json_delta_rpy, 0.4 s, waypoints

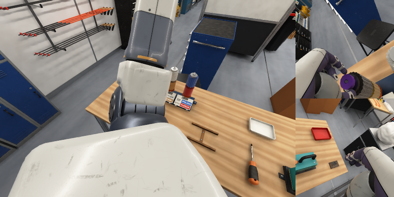R 610 -134 455, 0 0 -100, 100 0 0, 96, tips 15 -12 123, 21 106 124, 4 106 125, -13 107 122, -28 104 102. L 252 717 236, 0 -1 -100, -62 -78 0, 22, tips 15 -21 124, 15 -73 126, 6 -43 74, -10 -40 66, -22 -39 59. Base. Head 79 49. Camera 65 77 649, 13 64 -76, 98 -20 0

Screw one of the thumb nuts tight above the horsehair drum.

{"right": {"position": {"x": 0.4, "y": -0.6, "z": -0.2}}, "left": {"position": {"x": 0.0, "y": -0.3, "z": 0.1}, "rotation": {"roll": 0.1, "pitch": 0.0, "yaw": -3.6}, "grip": 0.15, "thumb": {"thumb_x": 0.1, "thumb_y": -5.0, "thumb_z": 0.0}, "index": {"index_x": 0.1, "index_y": 6.5, "index_z": -0.4}, "middle": {"middle_x": -0.1, "middle_y": -0.1, "middle_z": 0.2}, "ring": {"ring_x": 0.0, "ring_y": 0.0, "ring_z": 0.1}, "little": {"little_x": 0.5, "little_y": 0.0, "little_z": -0.7}}, "base": {"forward": 0.1, "left": 0.0, "turn_left": 0.0}, "head": {"pan": -0.2, "tilt": 0.0}}
